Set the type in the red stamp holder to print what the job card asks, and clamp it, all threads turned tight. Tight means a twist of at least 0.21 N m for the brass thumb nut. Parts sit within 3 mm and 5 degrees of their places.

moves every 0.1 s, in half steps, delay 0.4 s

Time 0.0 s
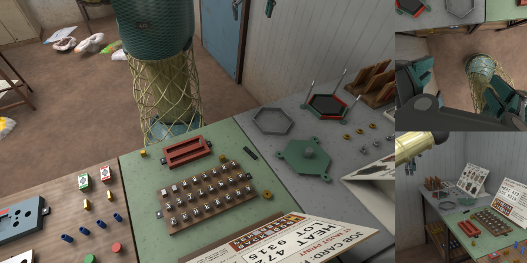C549 R545585469500600500400500498112e439511414

hold
B504500506
B514500521
R502502498 B525501538
B533502551
R504502498 B536502553
B533501547
B523501534
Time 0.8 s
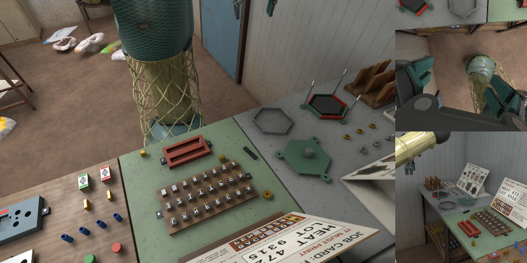C549 R547585471500600500400500494112e442511411

B511500518
R496498502
hold
hold
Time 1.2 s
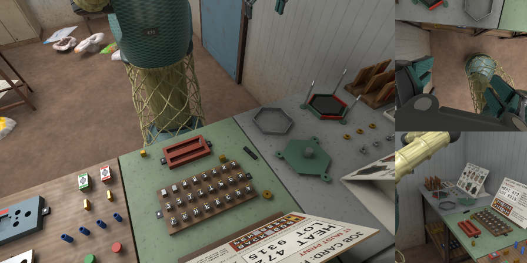C549 R557585473500600500402500479112e462511400

hold
hold
hold
hold
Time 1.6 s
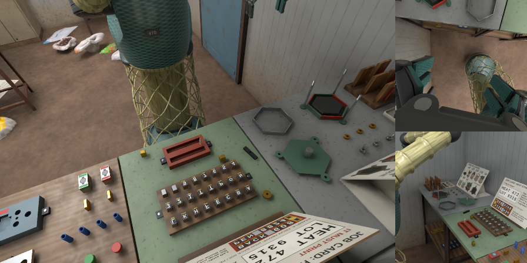C549 R558585474500600500403500477112e466511398

hold
R502500500
R498500498
R487506487
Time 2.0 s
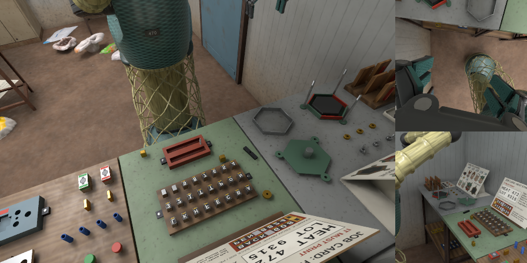C549 R558585474500600500403500477112e466512398

R473512468
R455520446500502500500
R439526429
R433528422500502500500
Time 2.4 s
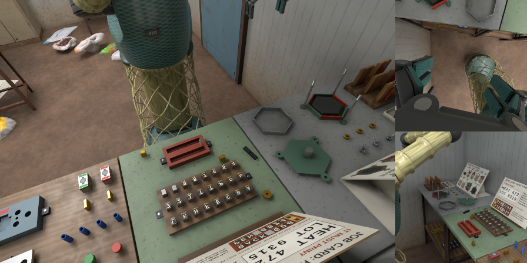C549 R558585474500600500403500477112e466512398

R433528422
R433530422500502502500
R435530424500504502500
R435530424
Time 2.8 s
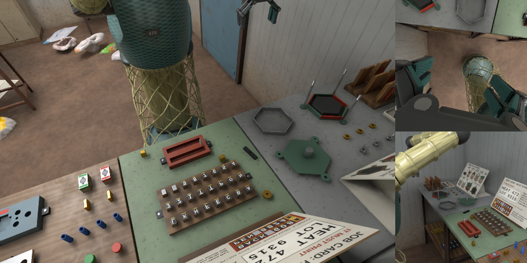C549 R547590461501600500402501478112e456513389

R435528424
R433530420500502502500
R433530422
R435530424498502500500
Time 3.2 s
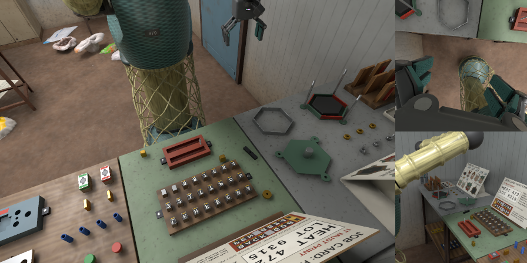C549 R532597444501600501402501480112e438516376

R435530424498504500500
R435530424
R433530420500502502500
R433530422500502502500
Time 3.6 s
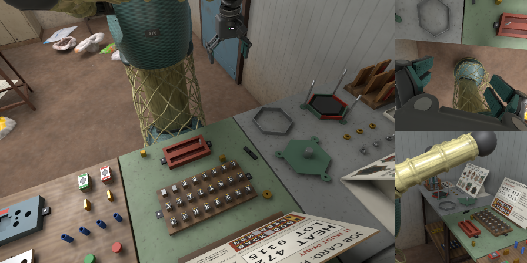C549 R517604426501600501402501481112e418521367

R435530422
R435528424498502502500
R435530424498504502500
R435530422
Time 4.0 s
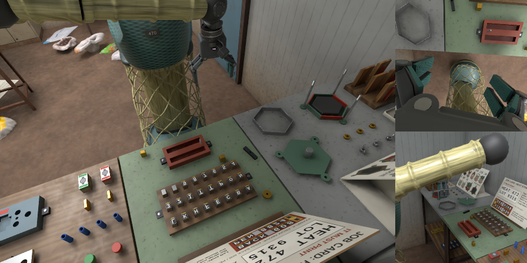C549 R503610408501600501401501483112e398525361

R435528424500502500500
R439528427e422528503
R446526437498502500500e434526504
R462518455
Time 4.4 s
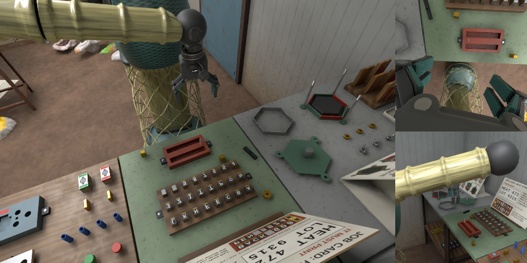C549 R488617391500600500401500485112e378530359

R480508474
R493504489
hold
hold
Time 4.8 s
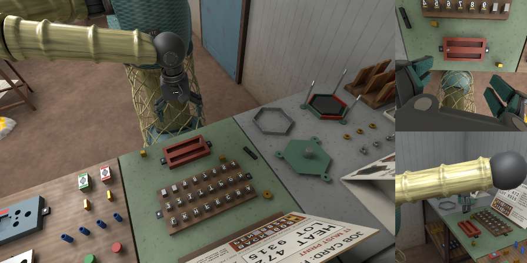C549 R475623376501600500401501486112e361536360

R500498502
hold
hold
hold
R504506480498512504460
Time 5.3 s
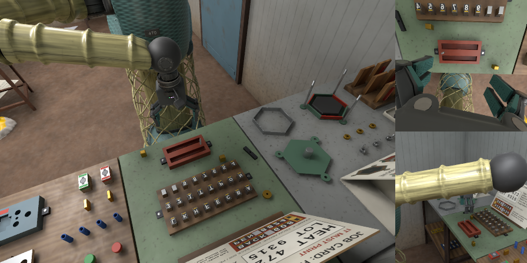C549 R473624373500600500401500486112e357537360

R508512457495524510460
R514520432491536515460
R516526412487546517460
R517528404484550520460e570498492
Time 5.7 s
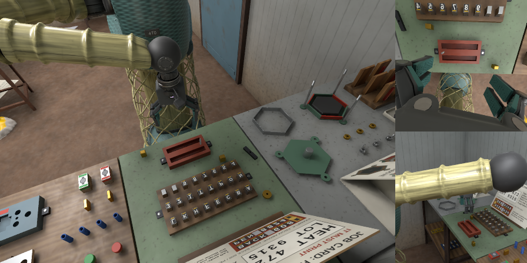C549 R473624373500600500401500488112e357537360

R518526406482550518500e570504492
R518526408480550518500
R520526406475550516500
R520528408473550516500
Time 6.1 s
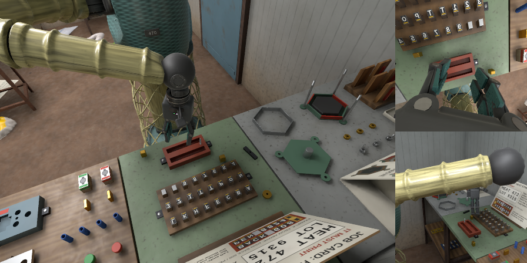C549 R476629357487599495402488518044e367535359

R520526408471548515500
R522526412469546515500
R522526414467546513500
R523526420467544511500
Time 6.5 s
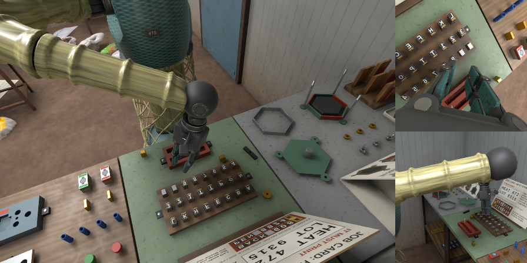C549 R480635336471595488419482555030e383536358

R520526430469538509500
R514522457478524506500
R506514477486512503500
R501506494492504503500
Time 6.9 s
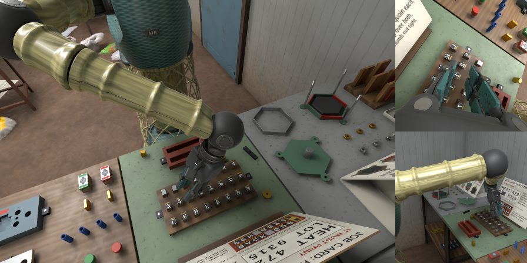C549 R485640317456588482446490583030e403540358

R500502500
R500500500498500500500
R500500500
hold
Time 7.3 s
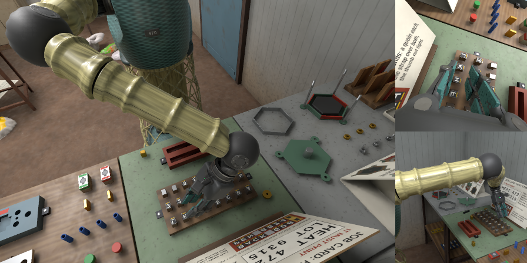C549 R487644308449583479461500592030e415546359

hold
R498508500
R498518498
R498524498
R500526500
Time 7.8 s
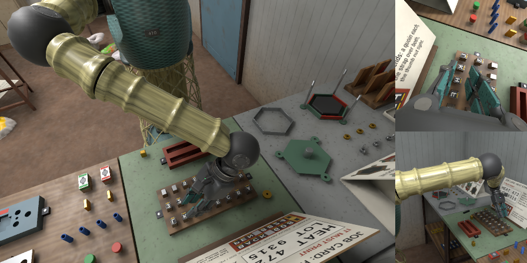C549 R487645308449583478461501592030e415546359

R500522502
R500516502
R500508500
hold
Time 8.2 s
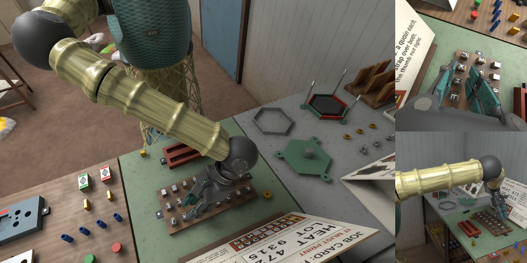C549 R487649308449583478461500592030e416548359

hold
R502500500500500498478
hold
R500500500500500500500
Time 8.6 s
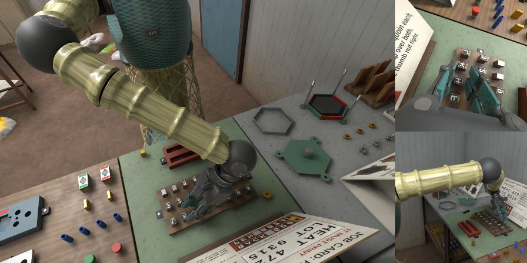C549 R487652308448583478461500592030e416550359

hold
R500488502
R500470502
R497448508
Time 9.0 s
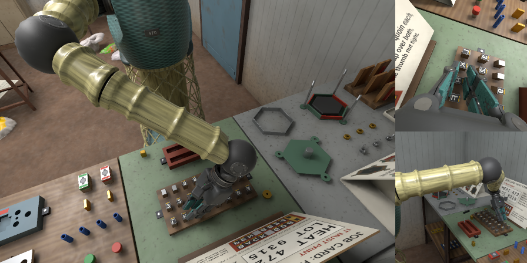C549 R487652308449583478461501592019e416550359

R490430523
R478432544
R468458569e450454501
R462480586e448466499
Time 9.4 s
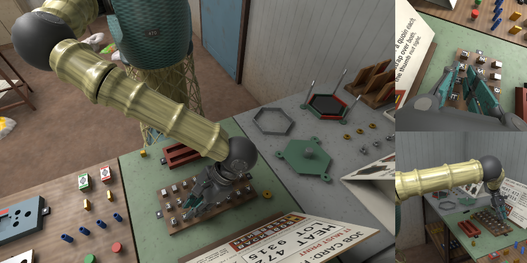C549 R487648308449583478461501592019e416548359

R460494592
R458498592
R458500594
R458504594
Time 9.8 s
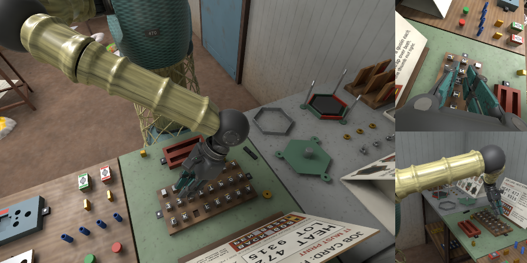C549 R482636320450583477461502592019e407537359

R458508592
R465520579e480504498
R475538560
R485544537
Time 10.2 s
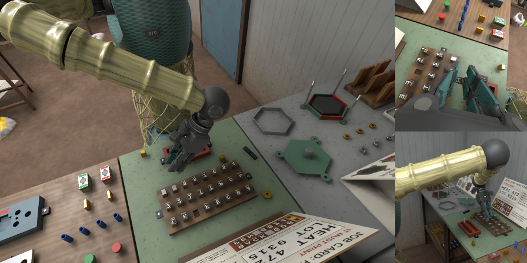C549 R473636340449583477461502592019e398531360

R493534517
R498518504
R500506502
hold
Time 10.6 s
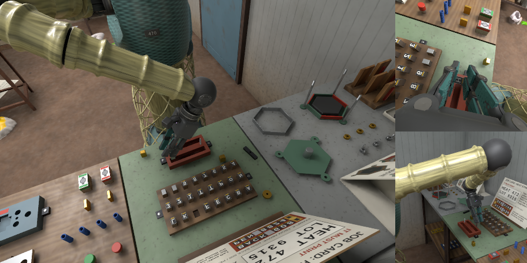C549 R466642355449583477461501592019e393530359

hold
hold
hold
R500510500
R500522500
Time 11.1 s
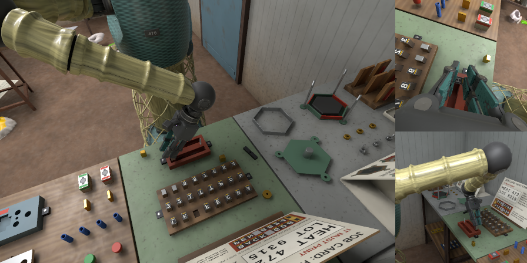C549 R465645356449583478461501592019e394533359

R498526500
R498522498
R498514500
R498508500
hold
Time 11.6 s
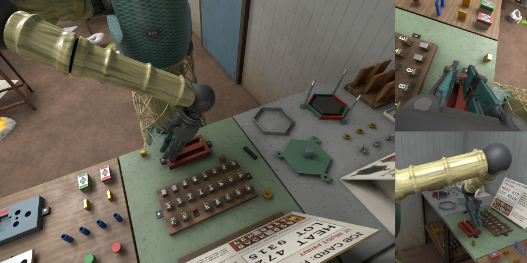C549 R465648356449583478461501592019e395535358

hold
R500500500500500500511
hold
hold
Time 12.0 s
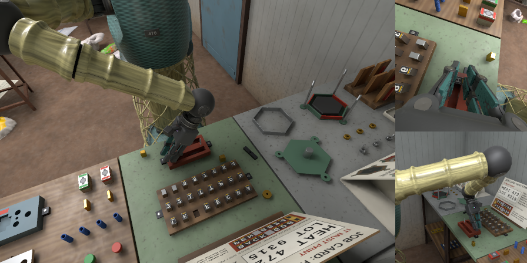C549 R465651356449583478461501592019e395537358

hold
R500496500
R502478500
R507460493
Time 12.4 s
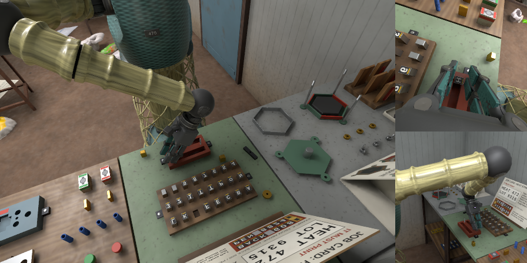C549 R465652356449583478461501592031e395537358

R528454471
R550460449
R566478432e544510502
R575494421e556524501
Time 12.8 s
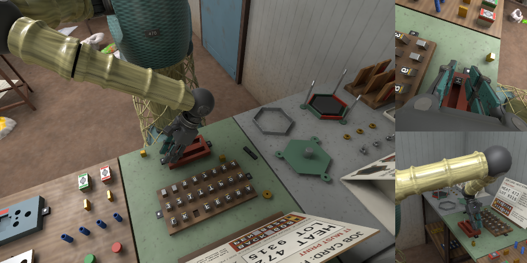C549 R465650356449583478461501592031e395535358

R575500421e562530502
R575500421
R575500421
R575502421
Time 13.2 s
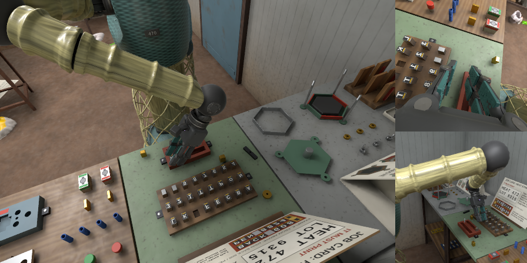C549 R474641346449583478461501592031e400533359

R572512427
R561520438
R537522463
R515522487
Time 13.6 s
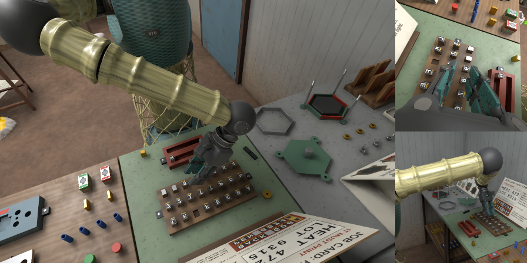C549 R491641328448583479462500592031e415540360

R502514498
hold
hold
hold
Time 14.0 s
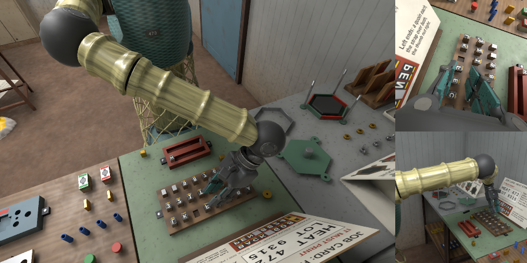C549 R503645315448583479462500592031e428549363

hold
hold
R500512500
R500526500
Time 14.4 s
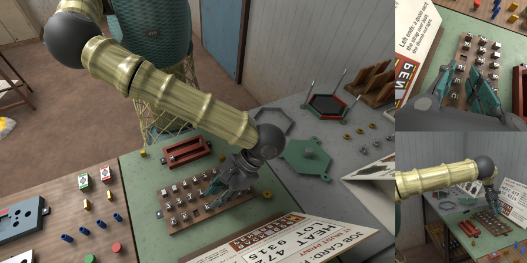C549 R504646315449583478461501592031e429550363

R500526502
R500516500
R500508500
R500502502
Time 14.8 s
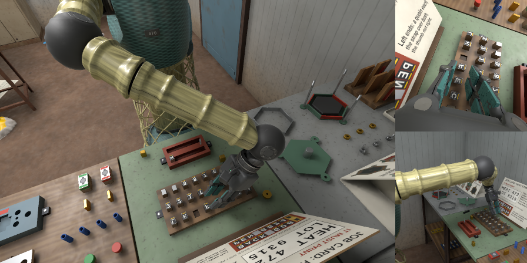C549 R504648315449583478461501592031e429551363

hold
R500500500500500500478
hold
hold
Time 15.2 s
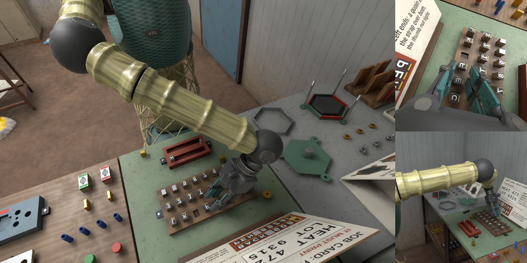C549 R504652315449583478461501592031e430553363

hold
R500488502
R500466502
R491446511
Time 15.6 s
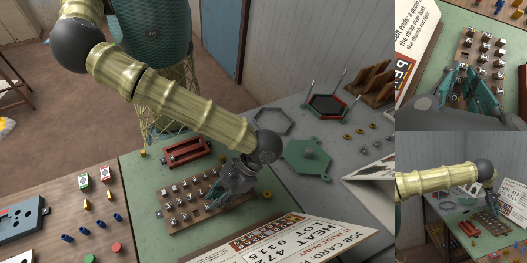C549 R504652315449583478461501592019e430553363

R473436531
R455448554
R440470572
R433492582
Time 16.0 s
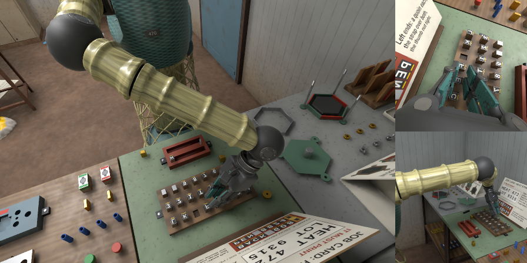C549 R504647315449583478461501592019e429551363

R431498585
R430500587
R430500587e437480494
R433502584
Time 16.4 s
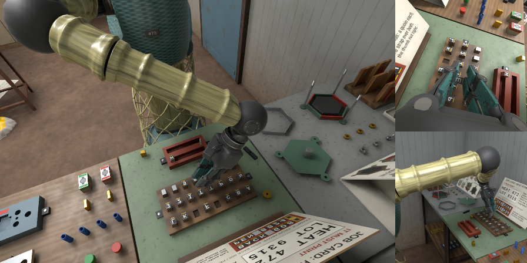C549 R493638328450583476460502592019e417539361

R437506578
R451514561
R473524535
R489532515
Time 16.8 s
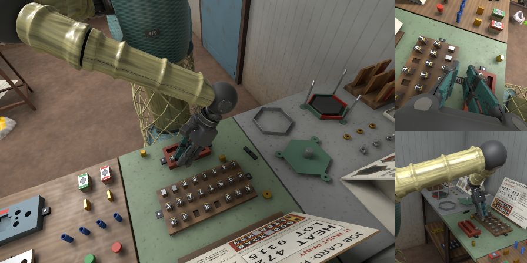C549 R478638347450583477460502592019e403532360

R498528504502500500500
R500518502
hold
hold
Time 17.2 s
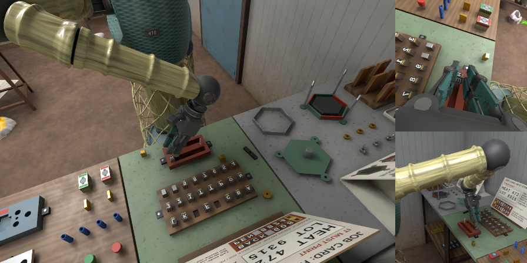C549 R469642358449583477461501592019e397531359

hold
hold
hold
R500508500
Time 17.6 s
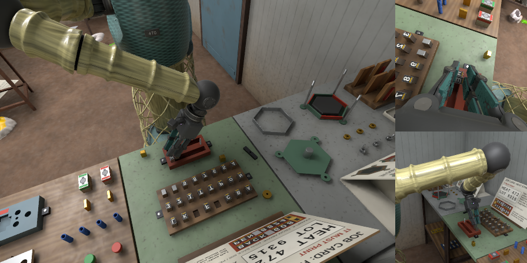C549 R469646358449583478461501592019e397534359

R500518498
R500524498
R498522498
R496514500
R498508500
R500504500
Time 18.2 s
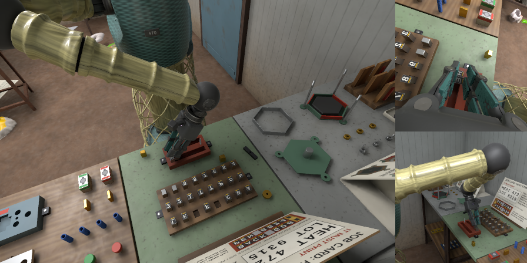C549 R469648358449583478461500592019e398535359

hold
hold
R500500500500500500511
hold
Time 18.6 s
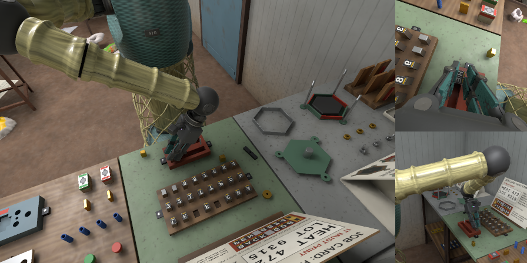C549 R468651358449583478461501592019e398537358

hold
hold
R500490500
R502472500
R519462490
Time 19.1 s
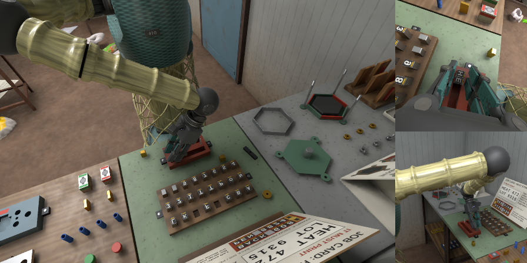C549 R468651357449583478461500592031e398537358

R550466475e531494505
R575478461e553510505
R590492454e567520506
R594498449
